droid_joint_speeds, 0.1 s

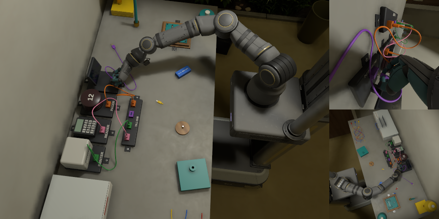R joints 47 81 67 72 -10 22 -136, 697 13 44, 80 0 -59, 2 100 4, 1, tips 13 29 91, 16 46 93, 5 38 52. Torso joints 542. Base. Camera 437 622 1047, 2 -44 -90, -99 -12 4

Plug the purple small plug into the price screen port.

[-0.32, -0.29, -0.37, -0.13, -0.12, 0.09, 0.27, 1.00, 0.002, 0.009, -0.010, 0.001, -0.010, -0.010, 0.000, 0.000, 0.000, 0.000, 0.000, 0.000, 0.00]
